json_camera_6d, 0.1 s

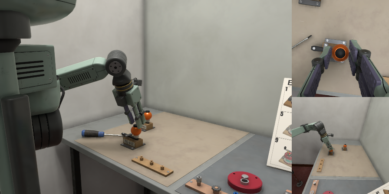R -38 89 967, 24 82 52, 81 13 -57, 34. Camera 409, 0 -97 -22
{"arm": {"position": [-0.038, 0.089, 0.967], "rotation": [0.535, -0.563, 0.630, 0.810, 0.129, -0.572], "gripper": 0.034}}

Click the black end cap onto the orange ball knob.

{"arm": {"position": [-0.038, 0.072, 0.962], "rotation": [0.534, -0.564, 0.630, 0.810, 0.129, -0.572], "gripper": 0.034}}
